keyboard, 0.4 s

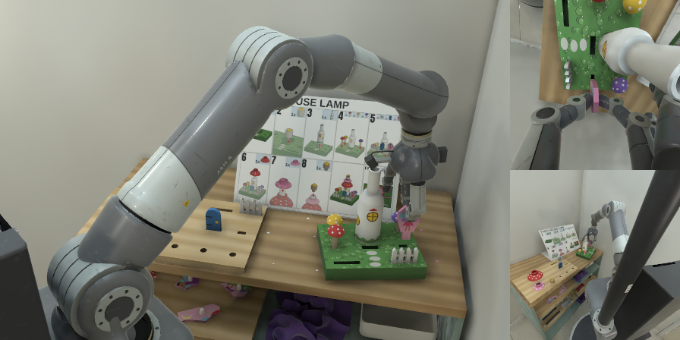R 337 689 1016, 8 99 7, -2 -7 100, 2, tips 0 -14 175, 30 95 177, 0 11 178, -30 99 175. Camera 828, 0 50 86, 100 0 0

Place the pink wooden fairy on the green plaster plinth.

> f11 x2
